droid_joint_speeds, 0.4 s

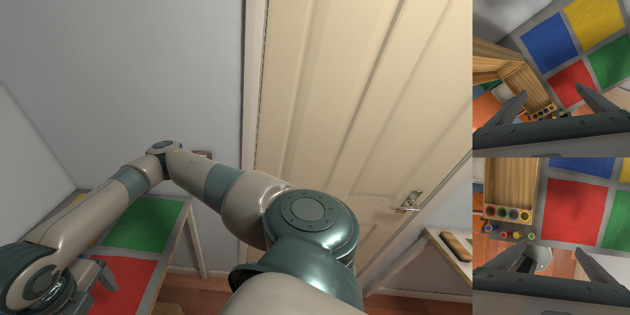R joints 78 21 -85 129 77 -97 84, 430 -25 171, 8 3 -100, 39 -92 0, 128. L joints 128 5 -142 77 -36 64 -141, 687 76 328, 0 0 -100, 0 -100 0, 128. Torso joints 905. Base. Head -62 35. Camera 99 -79 700, 38 -72 -58, -88 -47 0

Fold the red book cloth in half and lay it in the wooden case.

[0.01, -0.03, 0.00, 0.02, 0.00, -0.02, 0.05, 0.00, 0.03, 0.02, 0.00, 0.06, -0.01, -0.03, 0.02, 0.00, 0.000, 0.154, -0.151, -0.003, 0.00, 0.00]
